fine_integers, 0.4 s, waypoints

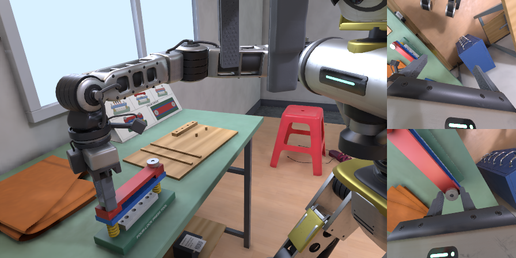R 564 -37 115, 0 0 -100, -42 91 0, 39. L 361 180 382, 0 0 -100, 0 100 0, 110. Base. Camera 462 421 424, -16 -91 -38, -98 20 -7
56377,-3699,11543,6715,-30679,-36,3871,36108,18022,38157,0,-31413,-2,11000,0,0,0

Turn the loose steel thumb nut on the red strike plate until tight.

56364,-3698,11578,7451,-30504,-36,0,36104,18024,38161,0,-31414,-3,11000,-10,7,-1
